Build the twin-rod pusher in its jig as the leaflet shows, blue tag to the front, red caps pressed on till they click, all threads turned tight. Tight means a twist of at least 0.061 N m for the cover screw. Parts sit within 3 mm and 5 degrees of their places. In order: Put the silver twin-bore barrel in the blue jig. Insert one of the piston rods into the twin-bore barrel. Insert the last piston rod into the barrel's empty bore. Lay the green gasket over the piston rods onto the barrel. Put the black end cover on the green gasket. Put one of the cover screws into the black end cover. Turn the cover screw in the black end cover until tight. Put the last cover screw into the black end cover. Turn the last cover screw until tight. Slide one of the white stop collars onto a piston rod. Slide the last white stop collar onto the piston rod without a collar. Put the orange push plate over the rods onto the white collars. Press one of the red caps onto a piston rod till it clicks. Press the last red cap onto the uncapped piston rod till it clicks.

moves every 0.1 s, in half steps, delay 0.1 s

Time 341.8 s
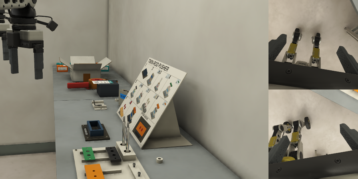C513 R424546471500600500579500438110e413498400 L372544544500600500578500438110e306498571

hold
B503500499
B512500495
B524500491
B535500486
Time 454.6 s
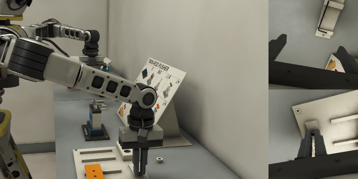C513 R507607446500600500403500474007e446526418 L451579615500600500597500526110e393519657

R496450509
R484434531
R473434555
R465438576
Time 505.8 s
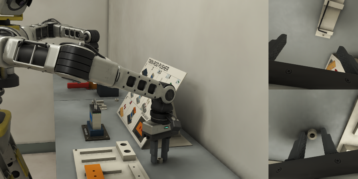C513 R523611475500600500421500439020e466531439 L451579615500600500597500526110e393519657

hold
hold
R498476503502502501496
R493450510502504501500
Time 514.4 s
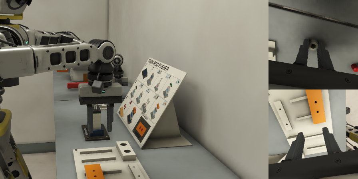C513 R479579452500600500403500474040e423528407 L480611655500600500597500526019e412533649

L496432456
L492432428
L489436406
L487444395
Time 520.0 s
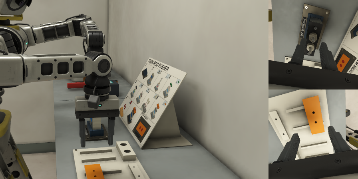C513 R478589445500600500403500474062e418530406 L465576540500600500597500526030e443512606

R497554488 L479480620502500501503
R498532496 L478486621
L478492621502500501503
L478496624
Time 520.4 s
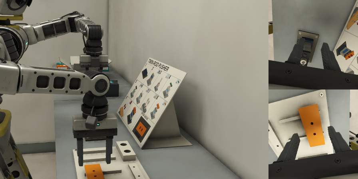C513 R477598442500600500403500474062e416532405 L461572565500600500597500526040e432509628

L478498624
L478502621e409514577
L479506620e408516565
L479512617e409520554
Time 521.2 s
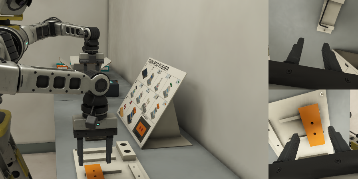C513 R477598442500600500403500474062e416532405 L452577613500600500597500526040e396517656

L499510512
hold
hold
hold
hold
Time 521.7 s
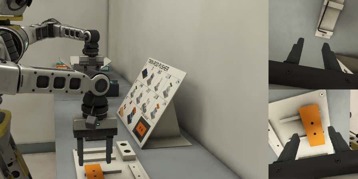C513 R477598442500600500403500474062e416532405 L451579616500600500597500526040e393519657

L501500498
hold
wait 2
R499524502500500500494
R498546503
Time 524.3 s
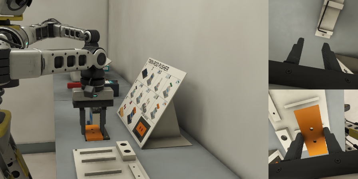C513 R472584467500600499403500474043e429527409 L452579615500600500597500526040e393519657

R477460616e594444561
R476466617e595446577 L500500500
R478470619e589446588
R479474620e582448603
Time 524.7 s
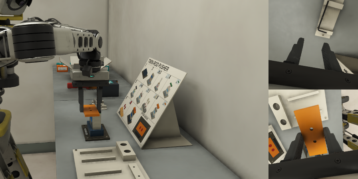C513 R467575491500600499403500474043e449515422 L452579615500600500597500526040e393519657

R480478618
R480488608503502500500
R483502592
R489518564
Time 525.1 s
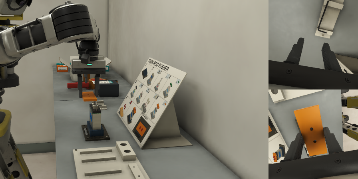C513 R462571516500600499403500475043e465506445 L452579615500600500597500526040e393519657

R495528536
R499520514
hold
R502500501
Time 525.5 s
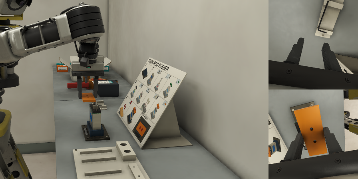C513 R460575525500600500403500475043e470507455 L452579615500600500597500526040e393519657

hold
hold
hold
R509500514
R519502532
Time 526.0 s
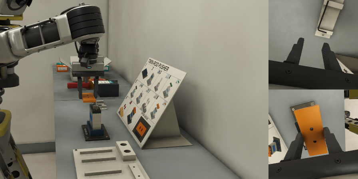C513 R460575525500600500403500475043e470507455 L452579615500600500597500526040e393519657

R523502540499498502500
R522502537
R516506525e505498526
R509512514
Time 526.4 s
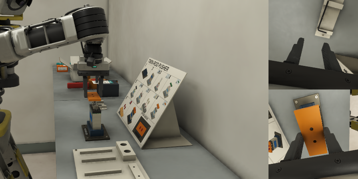C513 R465575533499600499403499474043e472507462 L452579615500600500597500526040e393519657

hold
hold
hold
R500500500
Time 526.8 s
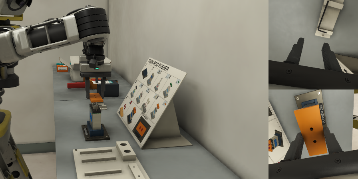C513 R466577534499600500403499474043e472507464 L452579615500600500597500526040e393519657

R500504500
R500510500
R500512500
R500512500
R500510500
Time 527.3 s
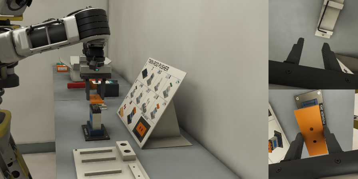C513 R466579534499600500403499474043e473508464 L452579615500600500597500526040e393519657

R498510499
R498512499
R500512500
R500508500
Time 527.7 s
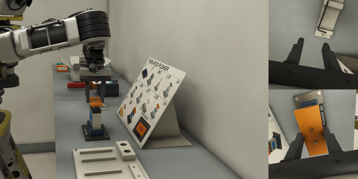C513 R466581534499600500403499474043e473510465 L452579615500600500597500526040e393519657

R500502500500500500511
R500500500
hold
hold
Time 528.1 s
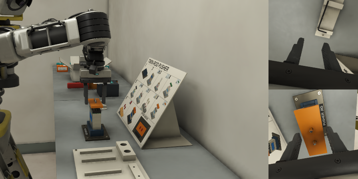C513 R466582534499600500403499474054e473510465 L452579615500600500597500526040e393519657

R501496498
R501476488
R503454472
R508452440501500498500
R512462411
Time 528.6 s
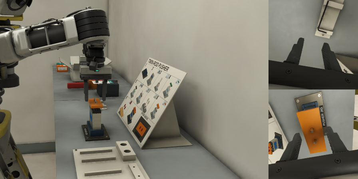C513 R466577532499600500403499474054e472508461 L452579615500600500597500526040e393519657

R515476391e451498392
R517484385e441508390
R517492382
R516498379
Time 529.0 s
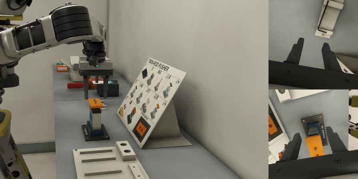C513 R469571510500600501403500474054e462508438 L452579615500600500597500526040e393519657

R516502379
R517506382
R518514388
R517522395
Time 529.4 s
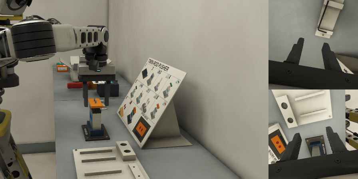C513 R473571485500600501403500474054e444517418 L452579615500600500597500526040e393519657

R513534417
R508540443 L503496502502502501500
R505528471 L519484512504514501500
L539474525509528502500
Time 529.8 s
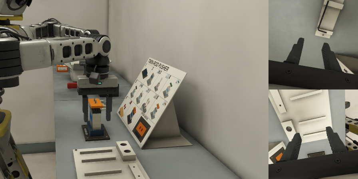C513 R476578467500600501403500474054e431525410 L452579616500600500597500525040e393519657

R501502498 L567484544514542501500
L589500558517552501500
L602516565518558499500
L606526566520560497500e560500470
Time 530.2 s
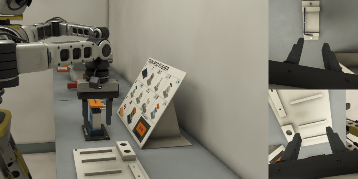C513 R476579465500600500403500474054e430526409 L465576624500600509600500497040e402517654

L606536566519560495500
L606540563519560492500
L604548562518560489500
L599554558517558488500
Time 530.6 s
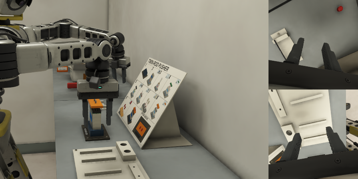C513 R476579465500600500403500474054e430526409 L487583638510597520589501455040e414519648

L585558550514552485500
L570558541511544486500
L548554529507530490500
L530548520504514495500
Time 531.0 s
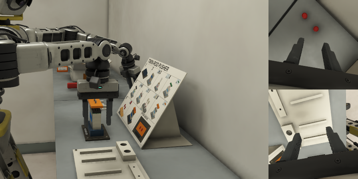C513 R476579465500600500403500474054e430526409 L506594649526594523566500425040e421527643

L514530511
hold
hold
L500500500
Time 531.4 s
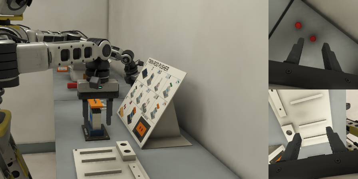C513 R476579465500600500403500474054e430526409 L510601651530593523561500421040e424531640

hold
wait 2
L505516504500500500490
L510532507500500500488
L511536506
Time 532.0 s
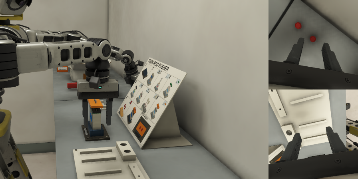C513 R476579465500600500403500474054e430526409 L510602652530593523561500421030e424532640

L508528506
L506520505
L506516505
L504510501
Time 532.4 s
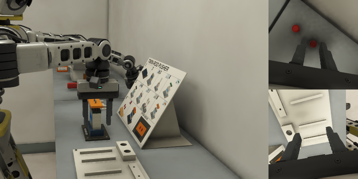C513 R476579465500600500403500474054e430526409 L512608653530593523561500421028e427536637

L502504501500500500472
hold
hold
hold
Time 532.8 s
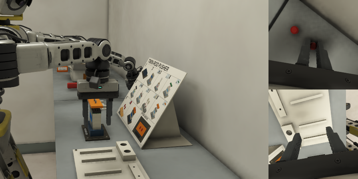C513 R476579465500600500403500474054e430526409 L512610653530593523561500421014e427537636

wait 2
L495474494
L487446480
L473432457
L458436433
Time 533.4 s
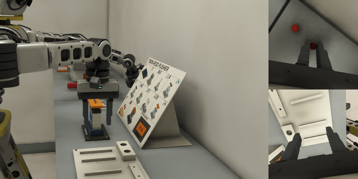C513 R476579465500600500403500474054e430526409 L511604651530593523561500421014e425533639

L450442414
L444448402e477454517
L443454394499494502500
L444458392499486502500
